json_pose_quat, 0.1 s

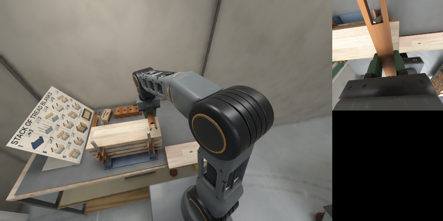R 432 145 292, 0 -1 -100, 6 -100 1, 31. Base. Head -12 46. Camera 19 150 727, 68 -14 -72, -20 -98 0
{"arm": {"position": [0.432, 0.145, 0.292], "rotation": [0.003, 1.000, 0.031, 0.001], "gripper": 0.031}, "base": [0.000, 0.000, 0.000], "head": [-0.203, 0.798]}

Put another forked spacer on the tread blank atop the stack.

{"arm": {"position": [0.418, 0.163, 0.290], "rotation": [0.003, 1.000, 0.000, -0.004], "gripper": 0.000}, "head": [-0.204, 0.797]}
